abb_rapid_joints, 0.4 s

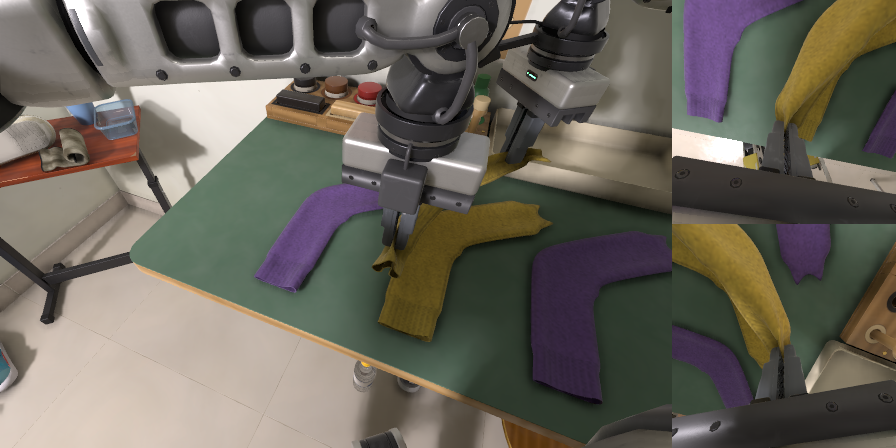R joints 125 67 -122 104 -77 88 -56, 414 -353 881, -1 0 -100, 100 -4 -1, 4. L joints 102 -11 -89 86 -78 89 -120, 316 -141 881, -1 0 -100, -59 -80 0, 3. Torso joints 277. Base. Head -15 48. Camera 116 -20 1148, 65 -17 -74, -26 -97 0
T_ROB_R: MoveAbsJ [125.3,67.5,-122.4,103.7,-77.0,88.0,-55.6], vmax, fine, tool0;
T_ROB_R: g_MoveTo 3.6;
T_ROB_L: MoveAbsJ [101.7,-10.7,-89.3,86.2,-78.1,89.3,-119.5], vmax, fine, tool0;
T_ROB_L: g_MoveTo 3.3;
Set_torso [277.2];
Set_base [0.0,0.0,0.0];
Set_head [-14.9,48.1];

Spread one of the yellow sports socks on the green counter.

T_ROB_R: MoveAbsJ [121.6,69.7,-123.7,106.5,-81.0,83.4,-54.6], vmax, fine, tool0;
T_ROB_R: g_MoveTo 5.6;
T_ROB_L: MoveAbsJ [98.5,-11.6,-92.9,87.6,-81.6,85.7,-117.7], vmax, fine, tool0;
T_ROB_L: g_MoveTo 4.5;
